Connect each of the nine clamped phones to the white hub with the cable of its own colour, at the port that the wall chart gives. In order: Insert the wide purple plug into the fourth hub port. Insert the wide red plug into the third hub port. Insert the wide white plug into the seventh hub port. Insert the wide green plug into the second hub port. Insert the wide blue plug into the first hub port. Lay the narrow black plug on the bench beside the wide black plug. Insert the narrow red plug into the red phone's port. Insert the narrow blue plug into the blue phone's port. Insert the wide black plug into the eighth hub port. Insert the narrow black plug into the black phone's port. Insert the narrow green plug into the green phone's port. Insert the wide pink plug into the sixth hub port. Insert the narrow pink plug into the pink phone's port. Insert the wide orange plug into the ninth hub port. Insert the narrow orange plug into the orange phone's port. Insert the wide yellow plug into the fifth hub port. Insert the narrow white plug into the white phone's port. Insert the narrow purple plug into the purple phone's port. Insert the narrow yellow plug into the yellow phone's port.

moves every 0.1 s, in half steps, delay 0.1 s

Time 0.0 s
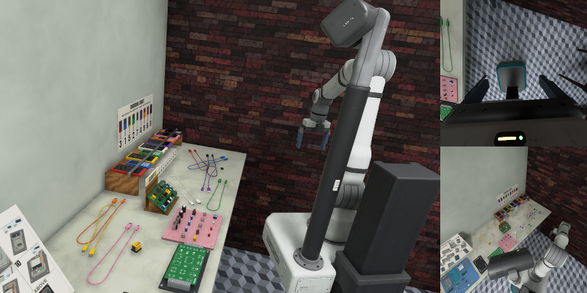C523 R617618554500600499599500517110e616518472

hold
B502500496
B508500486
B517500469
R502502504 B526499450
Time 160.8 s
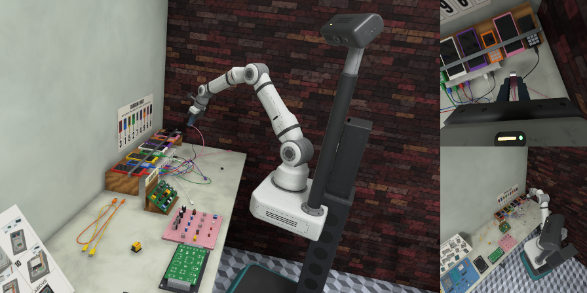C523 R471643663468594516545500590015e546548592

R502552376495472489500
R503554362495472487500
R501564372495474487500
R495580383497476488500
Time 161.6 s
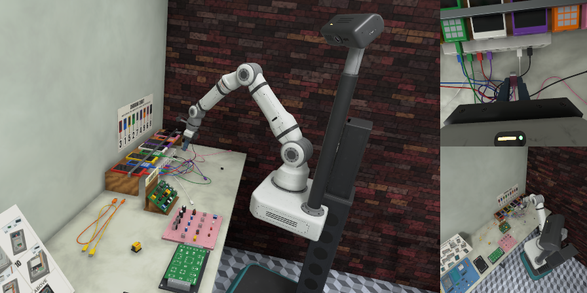C523 R467674625478598504517500599015e532555584

R451574507
R459550506
R472526505
hold
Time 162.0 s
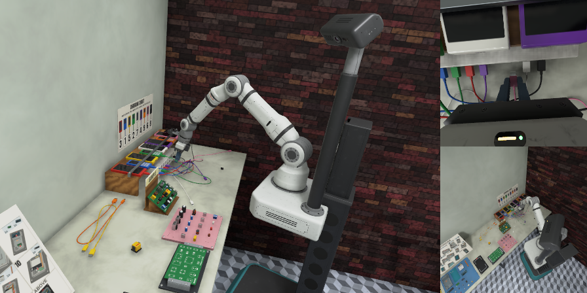C523 R457688626478598503517500599015e525566587

R498500501
hold
hold
R494498500
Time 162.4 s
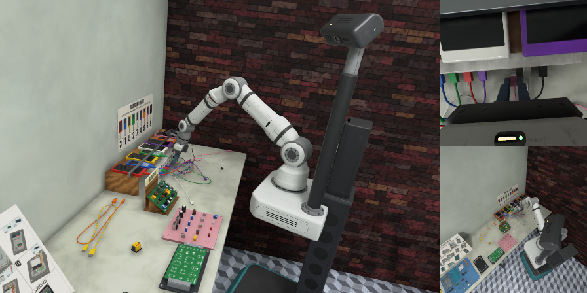C523 R456688626478597504517500599015e524566587

R490498502
R486498502
R486498502
R486498502
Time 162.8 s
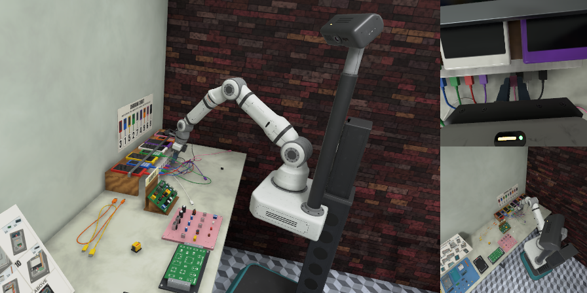C523 R454688626478598503517500599015e523568586

R486500504
R482500503
R478500505
R474500504
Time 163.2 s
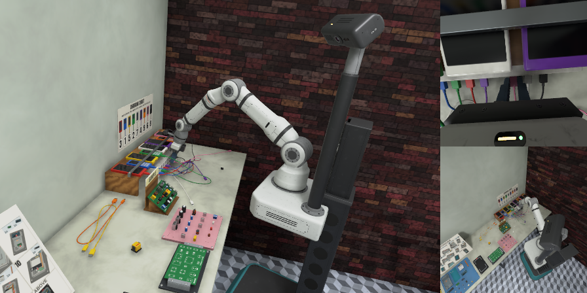C523 R452688627479598503517500599015e522569587

R476500504
hold
R477500503
hold
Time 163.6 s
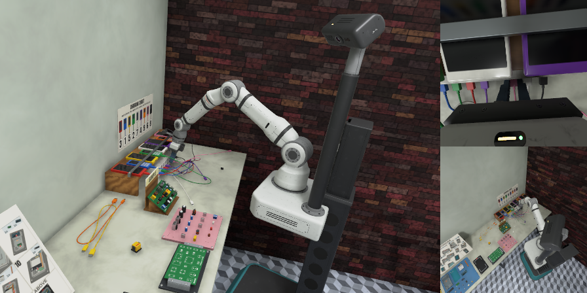C523 R452688627481598503517500599015e522570587

R477500503502498506500
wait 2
R490500502
R502500499
R504500498
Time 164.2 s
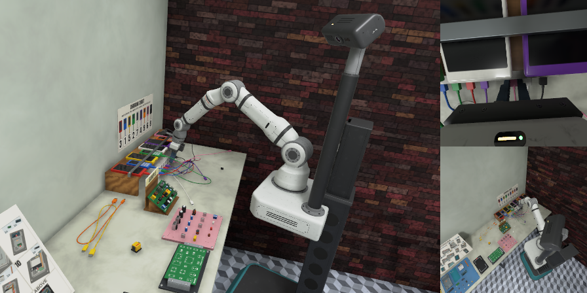C523 R452688627480598503516500599015e522569586

hold
hold
R500498500500500500500
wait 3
R502498499500500500513
hold
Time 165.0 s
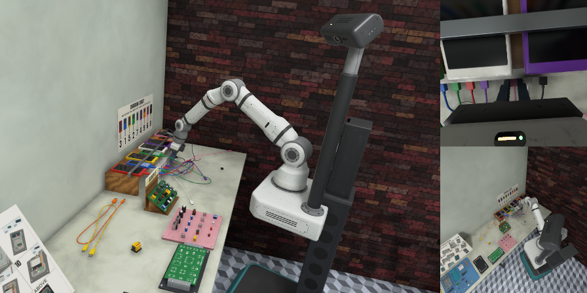C523 R452688627478598504516500599015e522569586

hold
R500500500
hold
hold
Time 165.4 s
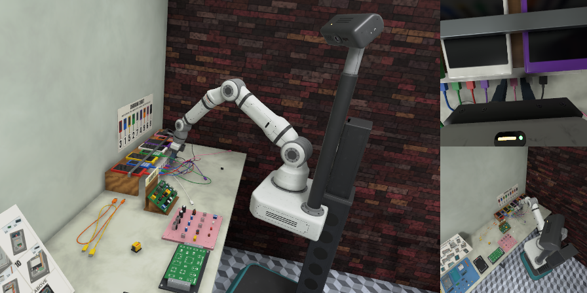C523 R452688627478598504516500599028e522569586

hold
R508480499500500500490
R518458497
R529428497
R540412496500502500500
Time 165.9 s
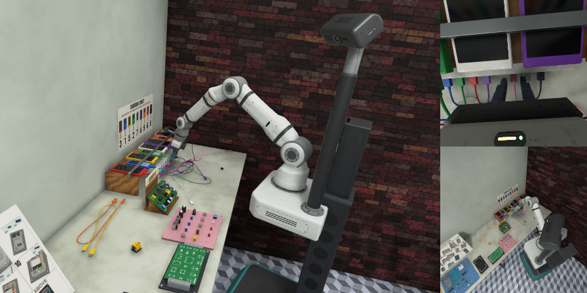C523 R455681626478597504516500599019e526562585

R552398504500510500500
R565398516499524498500
R573420541499548498500
R580450566497572499500
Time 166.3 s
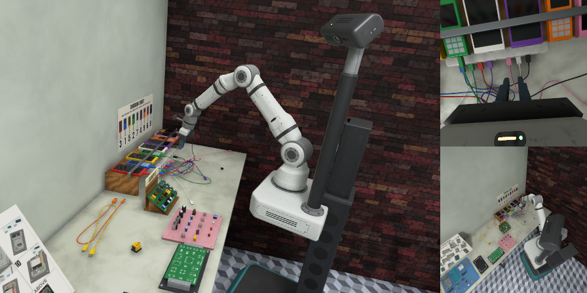C523 R467662629479597508533500595018e538548581

R577480581497584499500
R573492587500588500500
R570500586500588500500
R570502586500590500500
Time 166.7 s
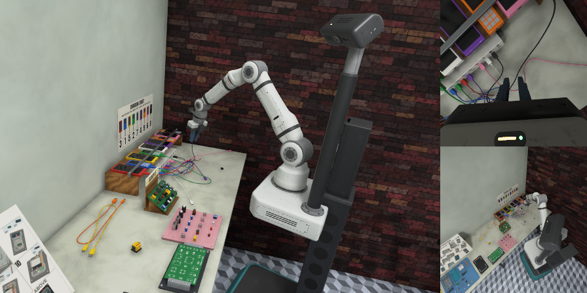C523 R482659646486598517580500560018e544545586

R571506583499588498500
R571510581499588498500
R569514582500588500500
R571520583500590500500
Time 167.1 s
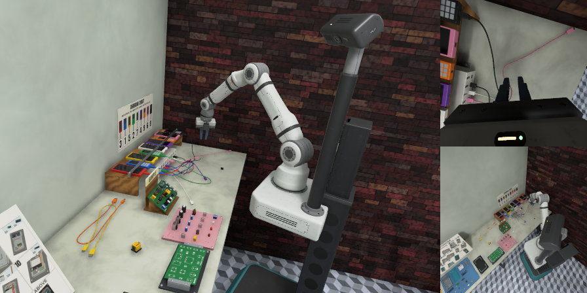C523 R496661662499598521600500503018e547549594

R571522581500588500500
R572526578500588500500
R569528577500588500500
R568534576500584500500
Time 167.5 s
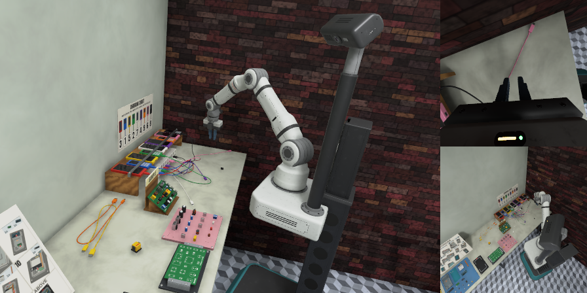C523 R511666678512598517583500445018e549558604

R557546565500572500500
R544556549500556500500
R524554527500532500500
R509544511502514499500
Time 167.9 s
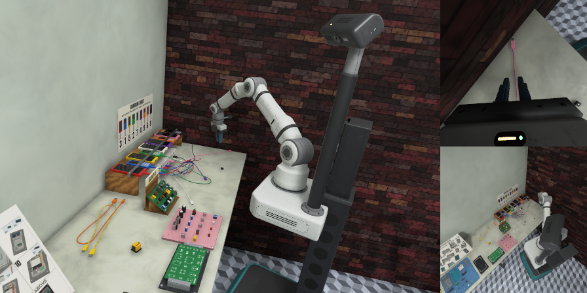C523 R520676689517598511555499416018e550570614

R503524501
hold
hold
hold
hold
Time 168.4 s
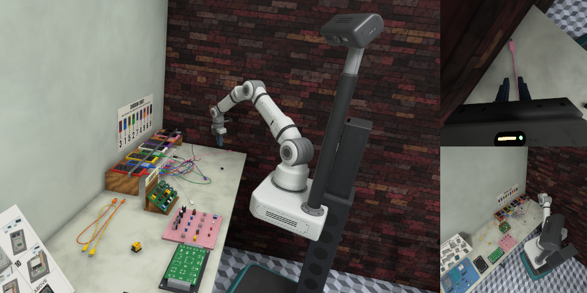C523 R520679689518598511554500416018e550571615

R501516497500494500500
R502532495500488500500
R503548492500486500500
R502548495501488502500
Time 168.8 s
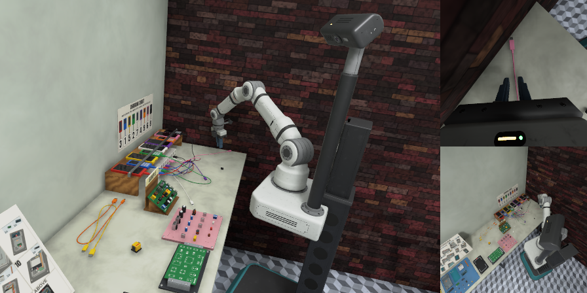C523 R520684688517598512559500419018e549573616

R503542497
R502530499
R500520500
R500514500
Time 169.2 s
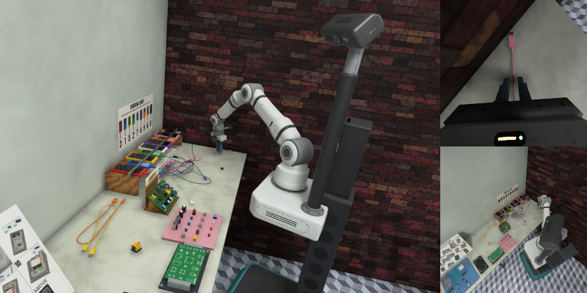C523 R521691688516598513561501421018e548576617

R500510500
R500508500
hold
hold
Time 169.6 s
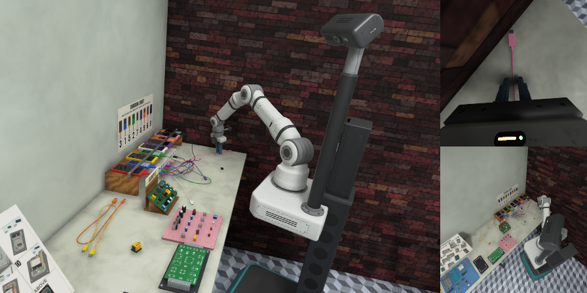C523 R521693688516598513561501421018e548577618

R500502500500500500482
hold
hold
hold
R498502501500500500500
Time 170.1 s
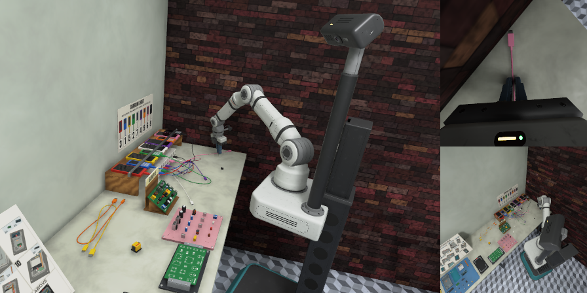C523 R521693687516598513561500421003e548577618

hold
hold
hold
R491488493
R481474480
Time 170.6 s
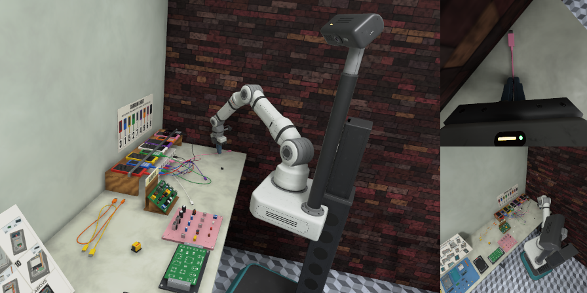C523 R520692687516598513561500421002e548577617

R473468457
R472476438
R471492430
R474506433
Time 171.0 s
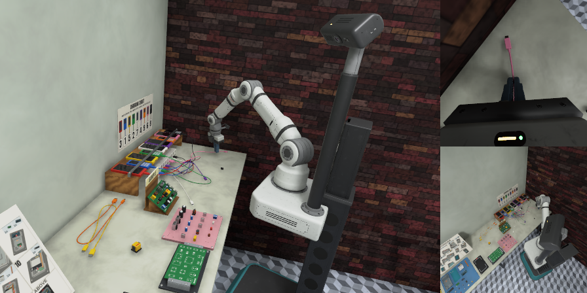C523 R515688677516598513561501421002e545570611

R483520453
R493526477
R500522494
hold
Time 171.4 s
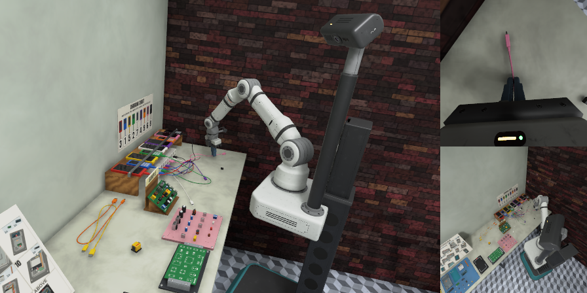C523 R512692670516598513561500421002e543570609

hold
hold
hold
R500500500500500500521
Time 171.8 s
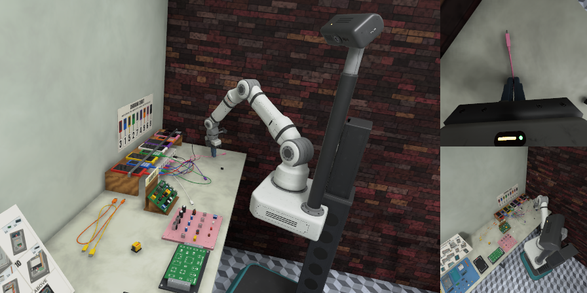C523 R512692670516598513561500421002e543570609

hold
hold
hold
hold
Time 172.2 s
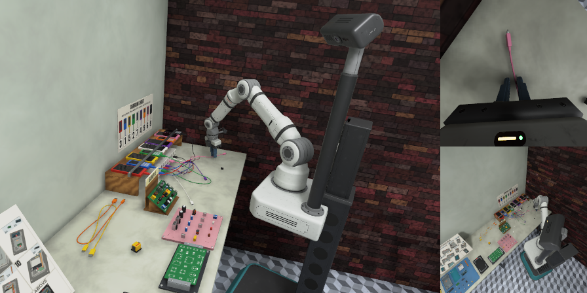C523 R512692670516598513561500421023e542570609

hold
hold
hold
hold
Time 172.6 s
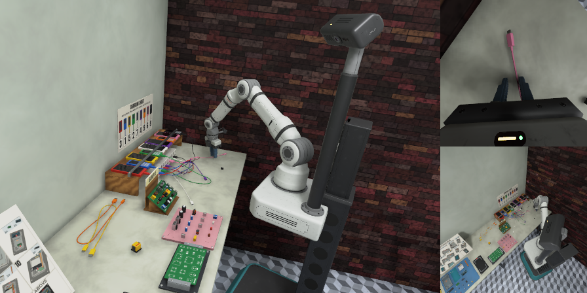C523 R512692670516598513561500421023e542570609

hold
hold
hold
hold
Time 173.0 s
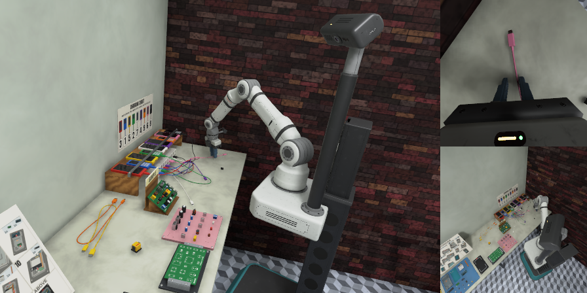C523 R512692670516598513561500421023e542570609

hold
hold
hold
hold
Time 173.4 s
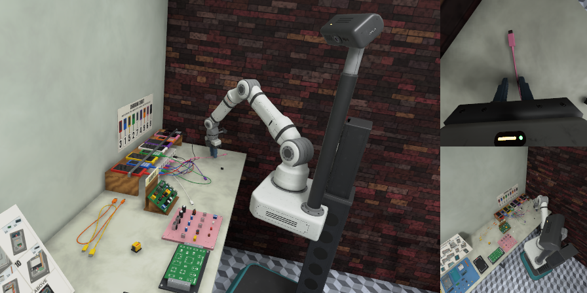C523 R512692670516598513561500421023e542570609

hold
R500496500
R500478500
R505458502
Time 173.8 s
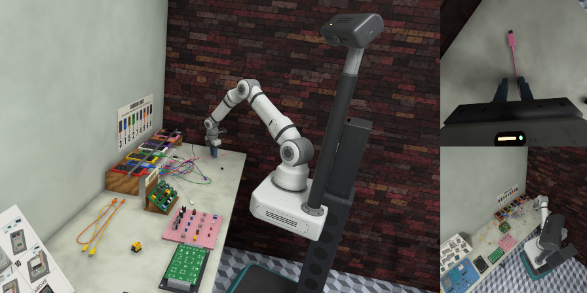C523 R512691670516598513561500421023e543569609

R521438515501498497500
R542436532503496497500
R560454546502494495500
R566478550504494494500
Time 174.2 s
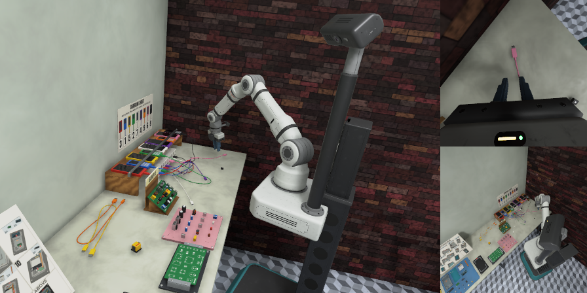C523 R519679676518597515563500422023e549563608

R560494544504494494500
R542498532
R522498517
R507500506502500499500
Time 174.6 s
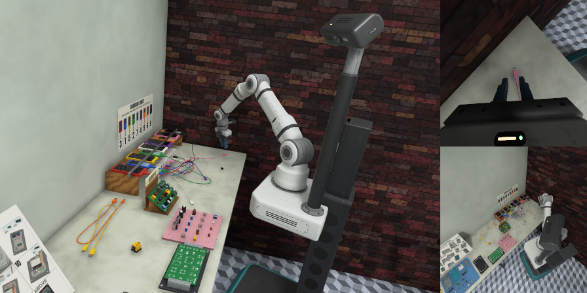C523 R529679682520597517565500424023e553563611

hold
hold
hold
R504516498500494500500
